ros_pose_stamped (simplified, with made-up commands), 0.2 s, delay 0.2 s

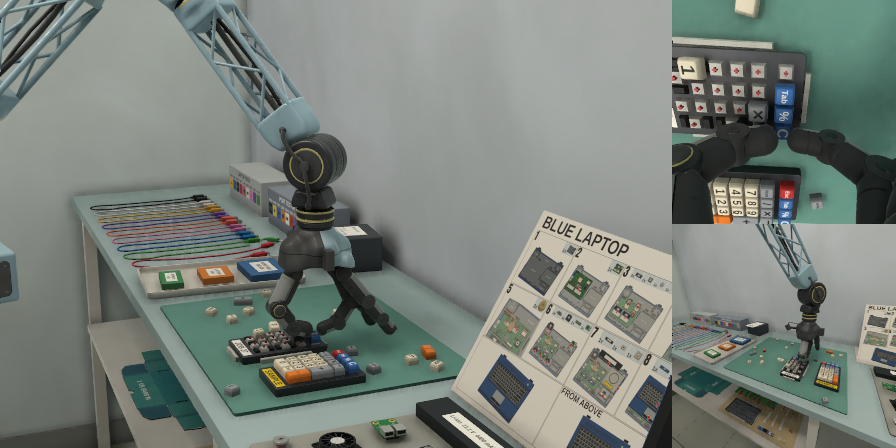R 562 -379 36, -1 0 -100, 98 -21 -1, 7, tips 0 -17 158, 30 111 168, 0 13 160, -30 117 164. Camera -206 -1581 561, 54 81 -24, 83 -56 -1
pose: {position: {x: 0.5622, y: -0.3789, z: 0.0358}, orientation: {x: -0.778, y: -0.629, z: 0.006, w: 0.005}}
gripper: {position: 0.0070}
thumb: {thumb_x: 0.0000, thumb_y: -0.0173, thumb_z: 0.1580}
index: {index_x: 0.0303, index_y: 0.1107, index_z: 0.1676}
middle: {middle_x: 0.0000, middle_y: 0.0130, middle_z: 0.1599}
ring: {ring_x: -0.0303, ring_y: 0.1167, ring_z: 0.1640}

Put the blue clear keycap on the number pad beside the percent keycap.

pose: {position: {x: 0.5621, y: -0.3786, z: 0.0349}, orientation: {x: -0.778, y: -0.629, z: 0.005, w: 0.005}}
gripper: {position: 0.0089}
thumb: {thumb_x: 0.0000, thumb_y: -0.0183, thumb_z: 0.1580}
index: {index_x: 0.0303, index_y: 0.1108, index_z: 0.1679}
middle: {middle_x: 0.0000, middle_y: 0.0140, middle_z: 0.1600}
ring: {ring_x: -0.0303, ring_y: 0.1175, ring_z: 0.1636}
